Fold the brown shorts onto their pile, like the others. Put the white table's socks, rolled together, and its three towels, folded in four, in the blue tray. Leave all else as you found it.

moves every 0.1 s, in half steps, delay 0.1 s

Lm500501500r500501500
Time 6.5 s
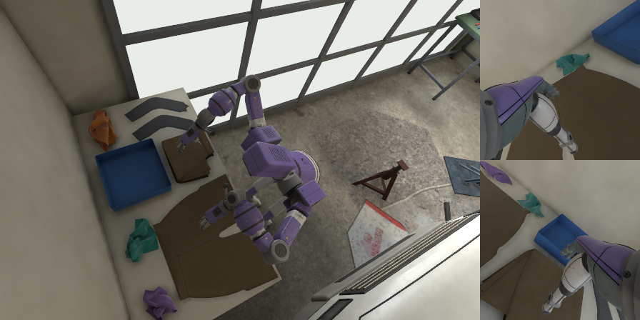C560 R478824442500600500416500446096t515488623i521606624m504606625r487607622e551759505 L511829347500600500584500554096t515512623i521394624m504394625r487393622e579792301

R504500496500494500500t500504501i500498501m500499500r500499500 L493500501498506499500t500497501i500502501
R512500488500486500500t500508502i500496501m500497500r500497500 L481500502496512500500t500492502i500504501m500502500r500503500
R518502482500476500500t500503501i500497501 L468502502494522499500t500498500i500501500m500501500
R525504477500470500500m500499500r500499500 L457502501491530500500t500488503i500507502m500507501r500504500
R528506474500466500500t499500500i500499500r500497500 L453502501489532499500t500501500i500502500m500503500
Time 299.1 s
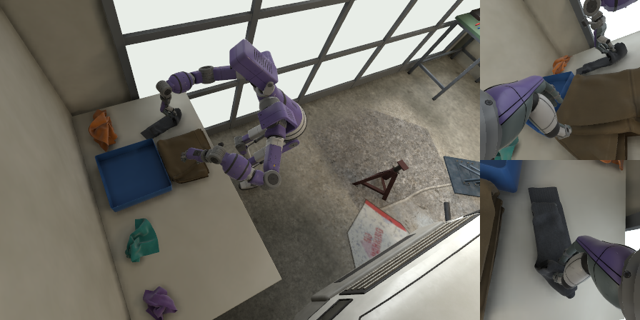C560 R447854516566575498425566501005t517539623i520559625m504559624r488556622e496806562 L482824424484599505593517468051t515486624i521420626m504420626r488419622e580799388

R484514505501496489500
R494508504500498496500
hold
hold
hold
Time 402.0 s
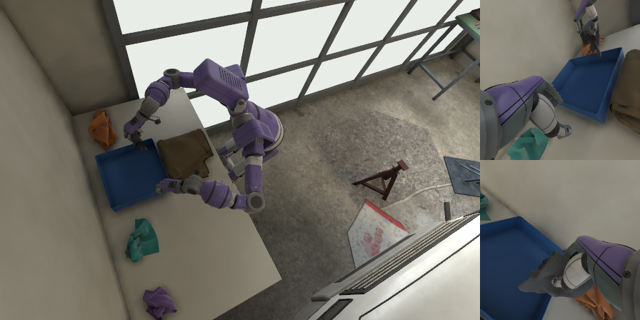C560 R403819442492599493419490443013t516530624i521559626m504559625r487555622e442794528 L454825374483599503597517483051t515486624i521420626m504420626r488419622e556799353

B512506507
hold
hold
hold
hold
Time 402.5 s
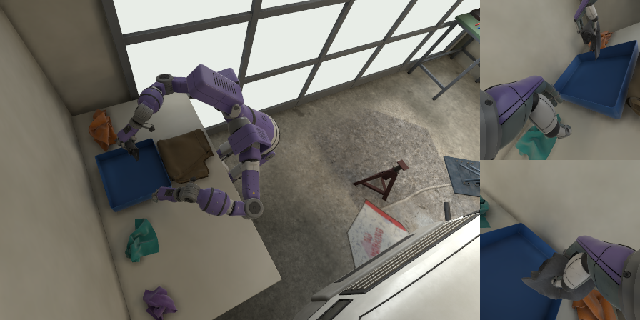C560 R400818436492599493420489441013t516530624i521559626m504558625r487555622e439794524 L453824370483599502597517484051t515486624i521420626m504420626r488419622e555799351

hold
hold
hold
hold
hold
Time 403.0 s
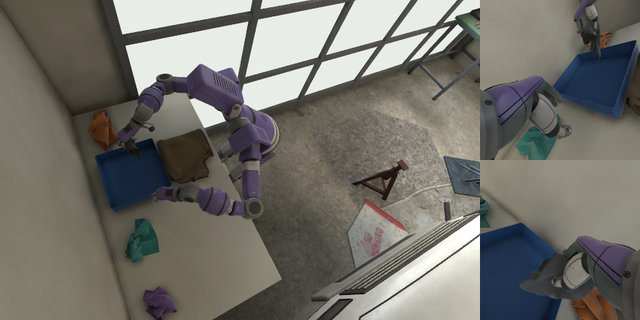C560 R400819436492599493420489441013t516530624i521559626m504558625r487555622e439794524 L453824369483599502597517484051t515486624i521420626m504420626r488419622e555799351

hold
hold
hold
R498500499
R489500495499502502500
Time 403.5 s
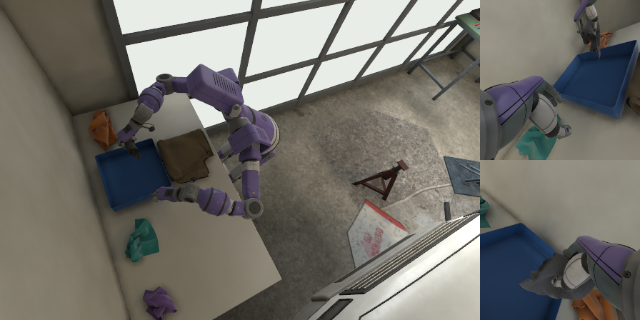C560 R400819435492599493420489441013t516530624i521559626m504558625r487555622e439794524 L453824369483599502597517484051t515486624i521420626m504420626r488419622e555799350

R478500489498504504500
R468504484498506504500
R459506480497508505500
R455508478496508507500
R457512479496510507500
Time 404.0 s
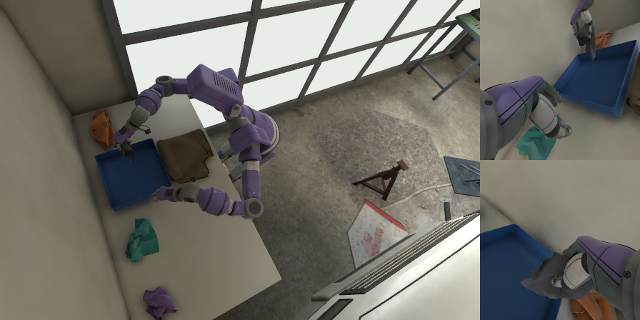C560 R394819432489599492418487445013t516530624i521559626m504558625r487555622e439795520 L453824369483599502597517485051t515486624i521420626m504420626r488419622e555799350

R459514480496510507500
R458516477496510507500
R457518479496508507500
R459520480496506507500t501518494
R461522481496504507500
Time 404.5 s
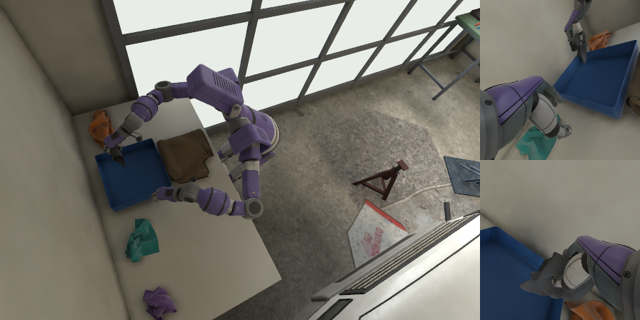C560 R382823427483598490414480452013t515530624i521559626m504559625r487555622e439796512 L453824369483599502597517484051t515486624i521420626m504420626r488419622e555799351

R463526480497504505500
R464530482497504505500e504504473
R466534483497504505500
R471536486497502505500
R480540490497502505500
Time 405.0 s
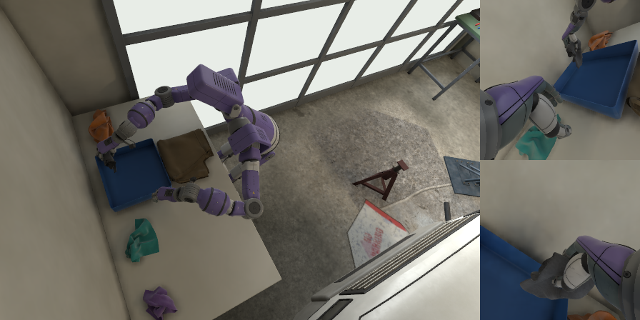C560 R372830422478597489414476456013t515531624i521559626m504559625r487555622e440798504 L453824369483599502597517484051t515486624i521420626m504420626r488419622e555799350

R493544496498502504500
R507546504501502498500
R520542510504500493500
R527538513504500491500
R534534517504500491500
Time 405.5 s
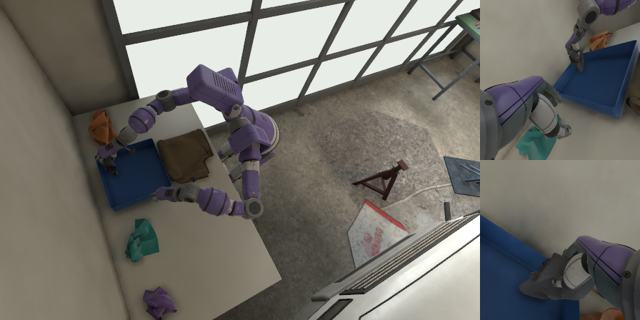C560 R372842422479597490413477456013t515531624i521559626m504559625r487555622e442804503 L453824369483599502597517484051t515486624i521420626m504420626r488419622e555799350

R536530518504500491500
R536530518505500489500
R530532517507502486500e501504512
R514534507510500480500e501492485
R493530496512500475500
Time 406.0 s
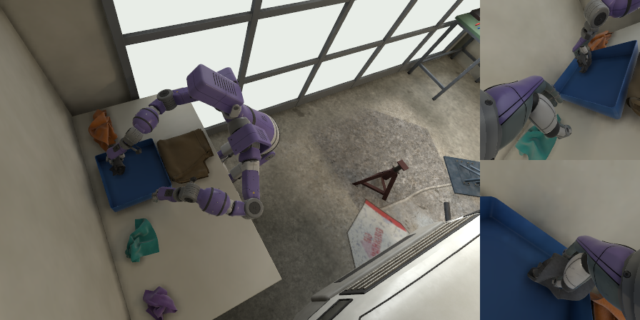C560 R381850426488599494411487456013t515531624i521559626m504559625r487555622e442807507 L453824369483599502597517484051t515486624i521420626m504420626r488419622e555799350

R478528487513500473500
R469522482512500477500
R472514484507500486500
R480510490504500493500
R488506496
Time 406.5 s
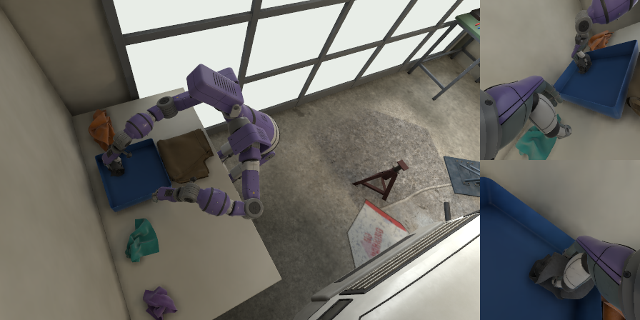C560 R377856424508600504411509455013t515530624i521559626m504558625r487555622e445801488 L453824369483599502597517485051t515486624i521420626m504420626r488419622e555799351

hold
hold
hold
hold
R498502499
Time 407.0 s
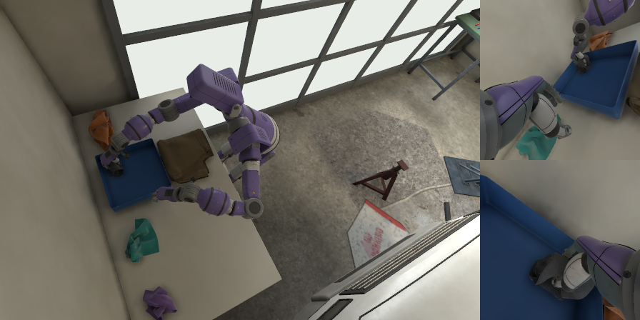C560 R375857423509600504411510455013t515530624i521559626m504558625r487555622e447799483 L453824369483599502597517484051t515486624i521420626m504420626r488419622e555799351

Rt502518495
R498500499499500502500t501516495i499490497
R497500501498500504500t501516496i499491497r501498499
R497500501498502504500t501513497i499494498m500498499r501500499
R500500500498502504500t501506499i500500499m500502500r500505500
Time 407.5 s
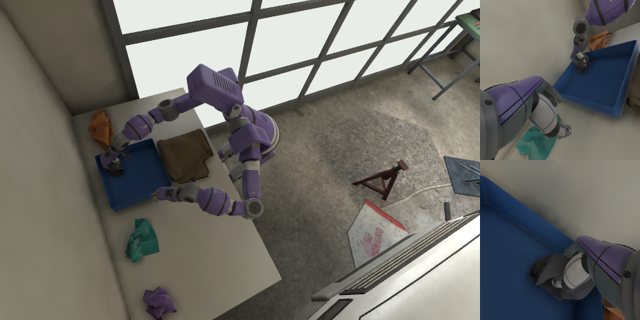C560 R375857423507600503411508455014t515529625i521559626m504558625r487554622e447799483 L453824369483599502597517484051t515486624i521420626m504420626r488419622e556799351

R500500500t500499500i500506500m500507500r500508499
R498500499498500504500t500502500i500503500m500503500r500507499
R499498497498500504500t500497500i500507500m501507500r501511499
R498500499498500504500t500500499i500502499m501503500r500504500
R498498499498500504500t500495499i500507499m500508500r500506500
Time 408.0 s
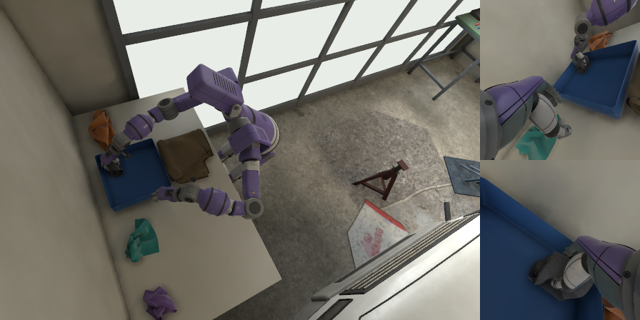C560 R374857423504600502410504456026t515527625i521568626m504567625r488568621e446801487 L453824369483599502597517484051t515486624i521420626m504420626r488419622e556799351

R498498499496500507500t500498499i500501500m500501500r500500501
R500494500493500514500t500493499i500504500m500504500r500505500
R501492503490500520500
R503486504488500523500t500496500i500503500m500504500r500504500
R502482501488500523500i500503500m500503500r500503500
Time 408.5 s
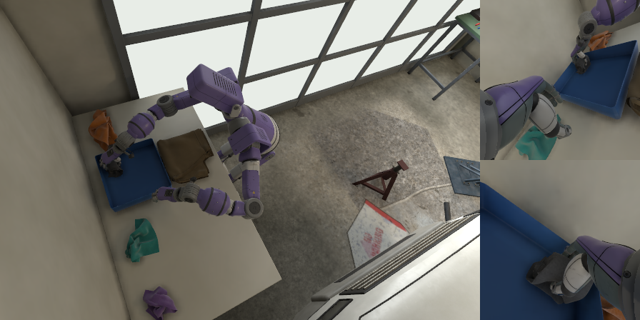C560 R374855423492600497411492456038t515520623i521572625m504572626r487573621e444804495 L453824369483599502597517484051t515486624i521420626m504420626r488419622e556799351

R503482499488500523500
R503484499488500523500i500499500m500499500r500499500
R500486500488500523500t501502501i500499500e498514535
R496486498488500525500t501508499i500496499m500497499r500494500e499512529
R495486497488500525500t501514498i500493499m500496499e503516521
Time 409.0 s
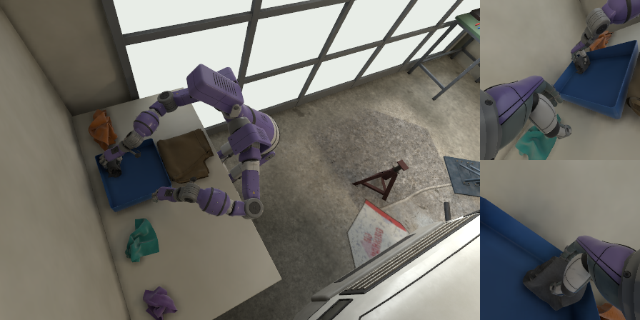C560 R373850422471595486415468458039t515520624i521573625m504573625r487573622e443809506 L453824369483599502597517484051t515486624i521420626m504420626r488419622e556799351

R496486496489498522500t501517496i500491498m500495498r500496500
R495480497492500516500t501513497i500492499m500495499r500497500
R498474499r500496500
R499466502500500500500t500502500i500497500r500496500
R502464501503500495500t500500501i500498500m500498501r500497500
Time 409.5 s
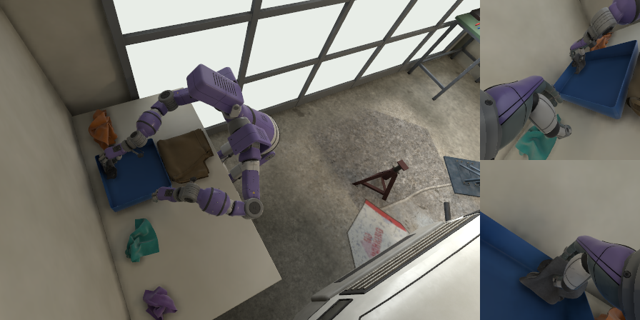C560 R372845421458589480420454461017t516534622i521565624m504567624r487566622e443811510 L453824369483599502597517484051t515486624i521420626m504420626r488419622e555799351

R504462502504502493500t500498501i500500501m500500501r500501500
R504462504504504491500t500494502i500503501m500503501r500504500
R505462507504506491500t500490501i500507500m500506500r500508500
R506462510504506491500t499494501i500503500m500502500r500504500
R510468512504506491500t499492500i500505500m500504500r500505500
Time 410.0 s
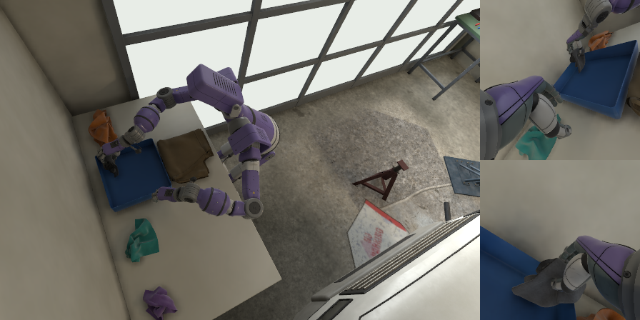C560 R373835423464592484416460462031t515525624i521570625m504571625r487571622e441806510 L453824369483599502597517484051t515486624i521420626m504420626r488419622e555799350

R511466514503506490500t500497500i500502500m500502500r500502500e492474507
R512470517503504490500t500496500i500504500m500504500r500504500e492474512
R511472519504504491500
R511478514504504493500
R508484511
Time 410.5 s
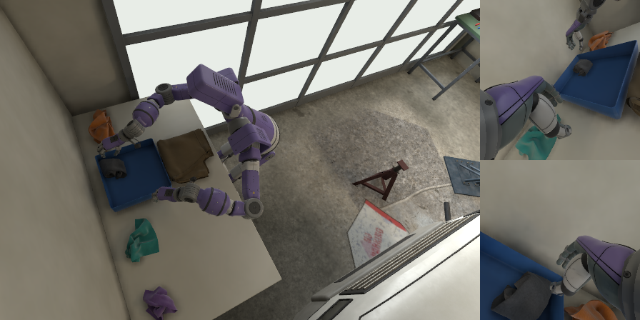C560 R376827427470595488412468465041t515519624i521575625m504575625r487575622e440800511 L453824369483599502597517484051t515486624i521420626m504420626r488419622e555799350

hold
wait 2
R500500500
R502500501t500501500i500499500m500498500r500498500
R511506501500504500500t501506500i500498500m500499500
R523516498499506502500t500503500m500499500r500498500
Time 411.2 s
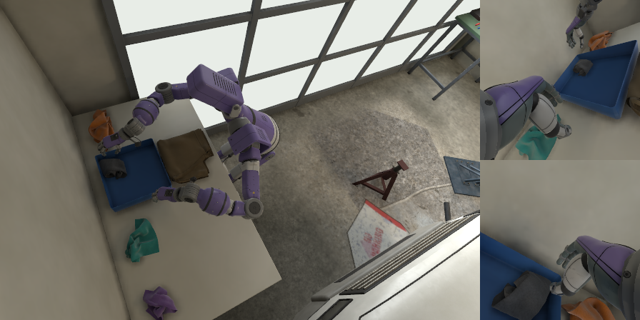C560 R377826428471595489411469466040t515519624i521574625m504574625r487575622e439799513 L453824369483599502597517484051t515486624i521420626m504420626r488419622e555799350

R538528496500506504500t500502500r500497500
R543534499499508506500t500506499i500496500m500497500r500494500
R543536499497510505500t500504500i500496500m500496500
R544540497497510505500t500503500i500495500m500496500r500494500
R541544494500508504500t500502500i500495500m500496500
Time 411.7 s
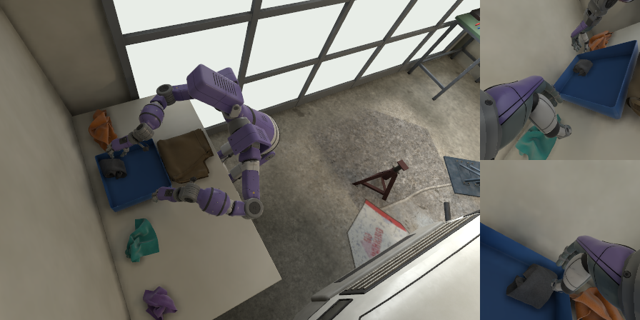C560 R387834428466594490410465473028t515526624i521569625m504571625r487568622e441807514 L453824369483599502597517484051t515486624i521420626m504420626r488419622e555799350

R535548493500508504500t500503500i500496500m500496500r500495500e509524491
R530548493t500503500i500495500m500496500
R530550493t500503500i500495500m500496500r500495500
R526550493t500503500i500495500m500496500r500497500
R521552493t500503500i500495500m500496500r500497500
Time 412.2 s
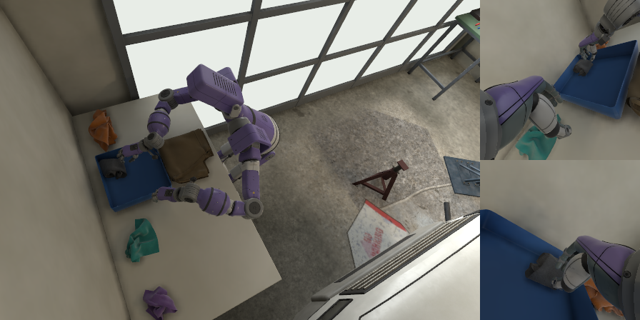C560 R395845426464593491410462477019t515530624i521562625m504565625r487562622e443812512 L453824369483599502597517484051t515486624i521420626m504420626r488419622e555799350

R513556495t500504500i500497500m500495500
R504554497m500496500
R496544498i500498500m499500500e506512496
R493528496t500507498i500495498m500499499
R494512499t500501500i500499500m500499500
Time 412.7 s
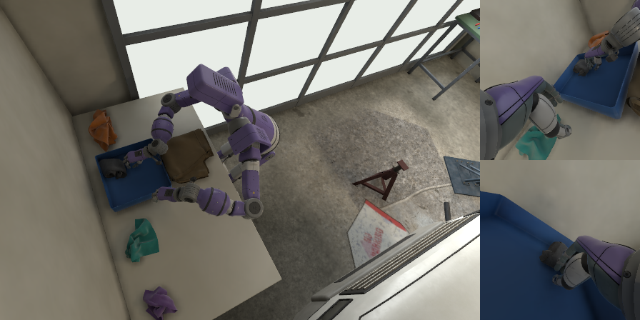C560 R398858425464593491410463477009t516534624i521558625m504559625r487559622e446819511 L453824369483599502597517484051t515486624i521420626m504420626r488419622e555799350

Rt500505498i500498499m500497499
Rt501510497i499495498m500496499
Rt500499500i500501500m500501500
Rt500502500i500499500m500501500
R495500497t499494502i500504501m500502501
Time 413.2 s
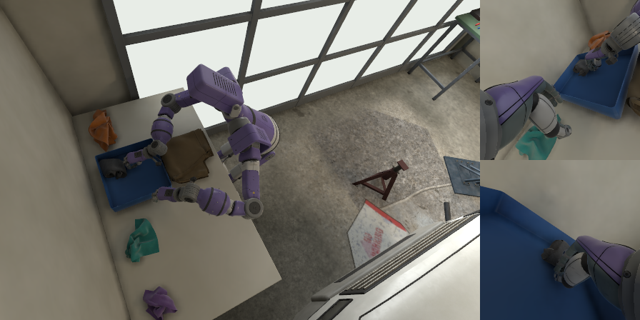C560 R397860425464593491410463477000t516542622i521554624m504556624r487559622e447819511 L453824369483599502597517484051t515486624i521420626m504420626r488419622e555799350

R487500496
R480500495m500500501
R478500496
R476500495
R474500494
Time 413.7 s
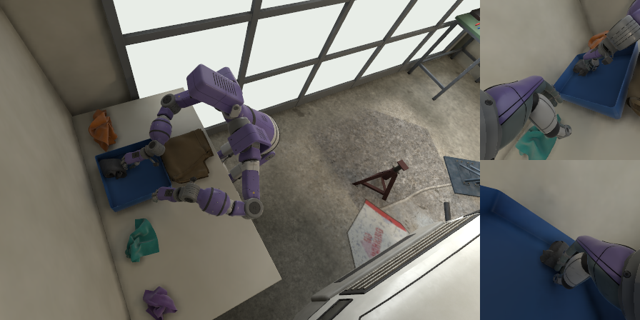C560 R393860424464593491410463477007t515536624i521558625m504558625r487559622e446818509 L453824369483599502597517484051t515486624i521420626m504420626r488419622e555799350

R477500493
R477498493
R476498495
R476500495
R480500495
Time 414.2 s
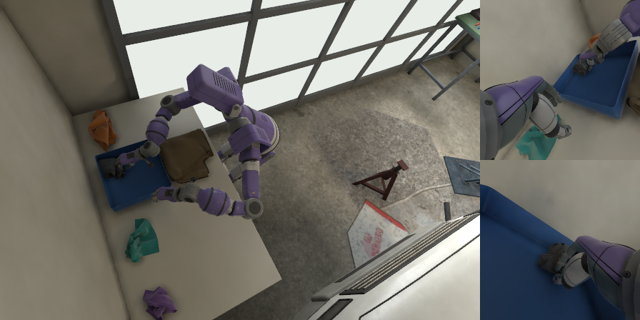C560 R386860422464593491410463477007t515536624i521558625m504558625r487559622e446817505 L453824369483599502597517484051t515486624i521420626m504420626r488419622e555799350

R487500496
R494500499
hold
hold
hold
R510494503498500499500
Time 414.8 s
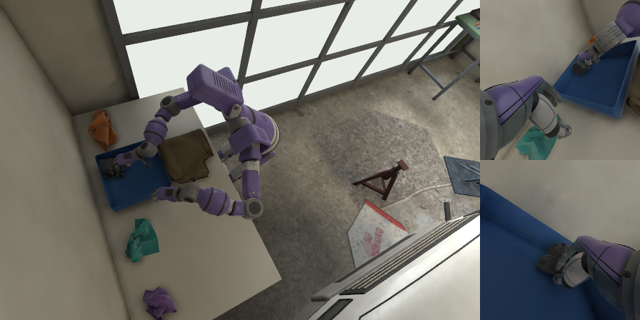C560 R384860422464593491410463477007t515536624i521558625m504558625r487559622e446816504 L453824369483599502597517484051t515486624i521420626m504420626r488419622e555799350

R520484505t500499500i500501500m500501500r500501500e495492515
R524472510e490486520
R523462512501498498500t500498500i500502500m500502500r500502500
R520454514503498495500m500502500
R515450514501498494500t500497500i500503500m500503500r500502500
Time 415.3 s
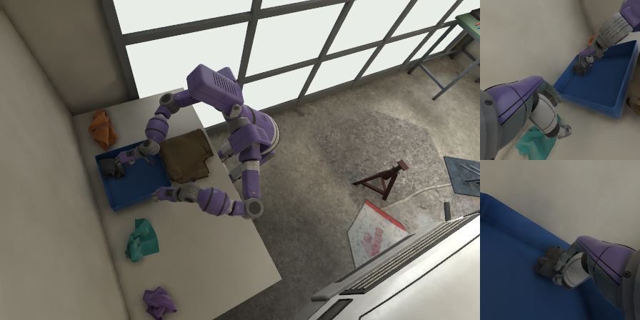C560 R389853424465593490410463476010t515534624i521559625m504559625r487560622e444813509 L453824369483599502597517484051t515486624i521420626m504420626r488419622e555799350

R511452514501498494500r500502500
R506450514501498494500t500497500i500503500m500503500r500503500
R501450516504498493500r500502500
R500452518504498493500t501498500i500502500m500502500r500502500
R495450520e489468517
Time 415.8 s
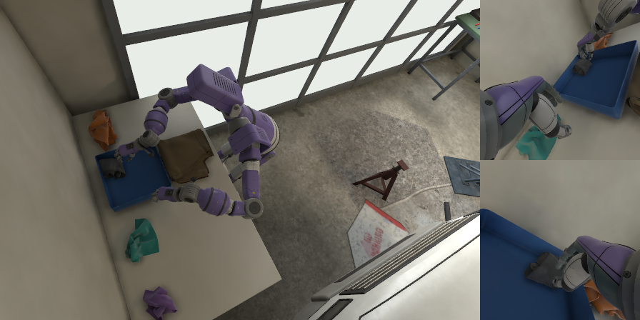C560 R391842427470595491409468474017t514531624i521563625m504563625r487564622e442809513 L453824369483599502597517484051t515486624i521420626m504420626r488419622e555799350

R493456519500498496500t500498500i500501500m500501500r500501500
R493464514
R495476511502500496500
R497488505
R497496501
